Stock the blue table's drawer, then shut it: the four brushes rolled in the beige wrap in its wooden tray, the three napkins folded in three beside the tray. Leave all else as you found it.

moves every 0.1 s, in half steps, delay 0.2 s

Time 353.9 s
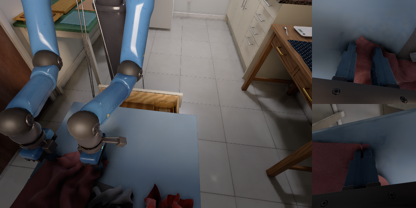C550 R414647312500600499514501599002e398599389 L458647307499600495490495401032e479605385

R501506508 L507508505
R501506508 L507508505500500500507
R501508508 L507508505
R501508508 L507508505
hold
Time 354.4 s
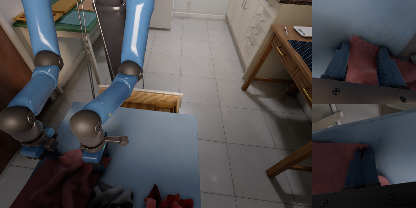C550 R414647313500600499514501599002e398601390 L459647308499600495490495401045e480606386

hold
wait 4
L502506502502502498500
L502508502504502498500
L500506500504500498500
L500506500504500498500
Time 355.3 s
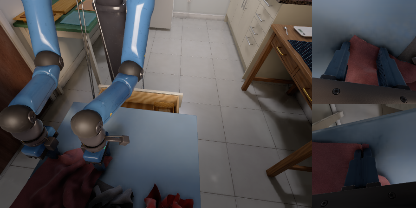C550 R414647313500600499514501599002e398601391 L460647308500600497489497401045e480606386

L500508500504500498500
L500508500504500500494
hold
hold
hold
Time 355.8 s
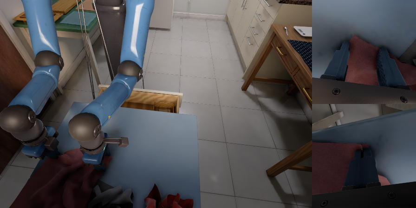C550 R414647313500600499514501599002e398601391 L460647308500600500489500401045e479604384

hold
hold
L502508500500500500494
hold
hold
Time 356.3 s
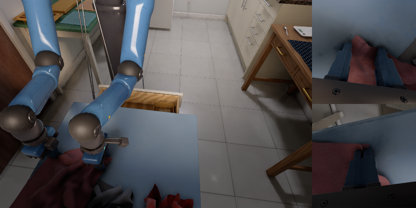C550 R414647313500600499514501599002e398601391 L460647308500600500489500401033e479605384

hold
L500508500500500498494
hold
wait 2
L500508500500500500496
hold
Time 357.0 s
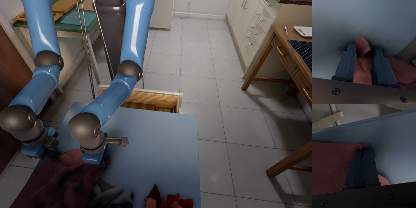C550 R414647313500600499514501599002e398601391 L460647308501600500489500401028e479605384

hold
hold
L500506500500500500494
hold
L500508498
hold
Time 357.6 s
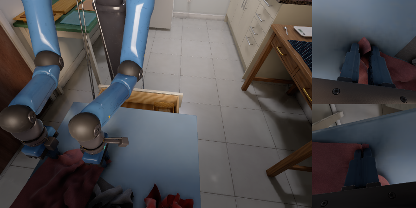C550 R414647313500600500514500599002e398601391 L460647308501600500489500401018e479605384

L500508500500500500495
hold
L502506500
hold
L500508498500500500496
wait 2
